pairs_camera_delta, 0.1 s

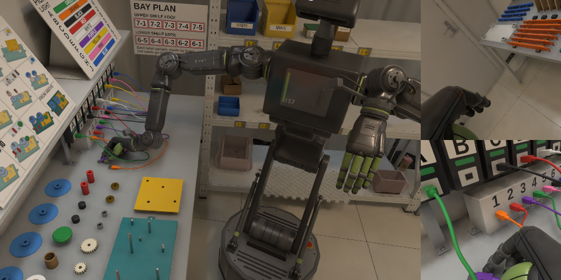R -416 73 1329, -69 72 10, -53 -59 61, 0, tips 18 35 124, 18 58 126, 6 43 71, -9 41 63, -21 39 57. L 324 72 799, -6 80 60, 44 -52 73, 96, tips 15 12 123, 21 -106 124, 4 -106 125, -13 -107 122, -28 -104 102. Base. Camera 889, 6 -80 -60

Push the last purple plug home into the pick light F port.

R: position x=+0 y=+1 z=+2 rotation rx=+0.3 ry=+0.1 rz=+0.0 grip=-1 thumb thumb_x=+0 thumb_y=+28 thumb_z=-12 index index_x=+3 index_y=-27 index_z=-12 middle middle_x=+0 middle_y=+0 middle_z=-2 ring ring_x=-1 ring_y=+0 ring_z=-3 little little_x=+0 little_y=+1 little_z=-2 | L: position x=+0 y=+0 z=+0 | base forward=+0 left=+0 turn_left=+0.0
